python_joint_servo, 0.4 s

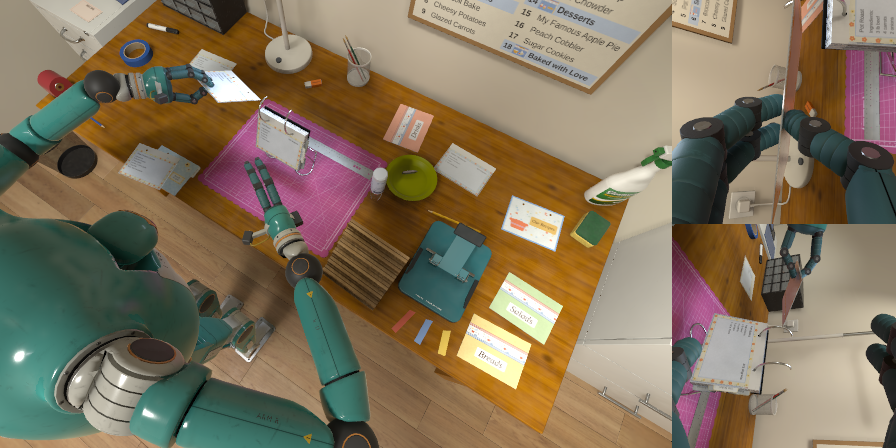R joints 26 80 -37 132 -23 7 99, 398 -121 283, 47 87 -15, 18 7 98, 120, tips 0 -69 145, 12 68 146, -12 68 147. L joints 28 51 -14 113 59 -40 17, 563 195 263, 76 -56 -33, -42 -4 -91, 0, tips 0 8 145, 12 -6 147, -12 -6 147. Torso joints 484. Base. Camera 218 -458 948, 28 20 -94, 55 -83 -1
right.servo_j([0.451, 1.399, -0.639, 2.296, -0.401, 0.121, 1.732])
right.gripper.move(0.120)
right.move_thumb(0.000, -0.069, 0.145)
right.move_index(0.012, 0.068, 0.146)
right.move_middle(-0.012, 0.068, 0.147)
left.servo_j([0.491, 0.897, -0.243, 1.975, 1.022, -0.698, 0.294])
left.gripper.move(0.000)
left.move_thumb(0.000, 0.008, 0.145)
left.move_index(0.012, -0.006, 0.147)
left.move_middle(-0.012, -0.006, 0.147)
torso.move(0.484)
base.move(0.000, 0.000, 0.000)

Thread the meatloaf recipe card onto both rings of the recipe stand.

right.servo_j([0.449, 1.399, -0.637, 2.295, -0.400, 0.123, 1.731])
left.servo_j([1.059, 0.783, -0.435, 1.782, 0.953, -1.354, 0.710])
left.move_thumb(0.000, 0.001, 0.143)
left.move_index(0.012, 0.000, 0.145)
left.move_middle(-0.012, -0.002, 0.145)
